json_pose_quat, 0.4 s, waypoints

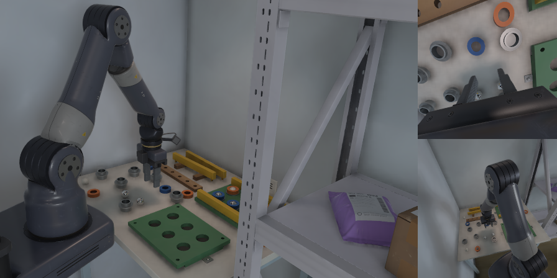R 441 7 862, 1 0 -100, -31 -95 0, 46. Base. Camera -501 -753 1481, 81 47 -36, 52 -85 5
{"arm": {"position": [0.441, 0.007, 0.862], "rotation": [0.000, -0.987, 0.158, -0.004], "gripper": 0.046}, "base": [0.000, 0.000, 0.000]}

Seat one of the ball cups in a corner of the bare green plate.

{"arm": {"position": [0.467, -0.060, 0.868]}}
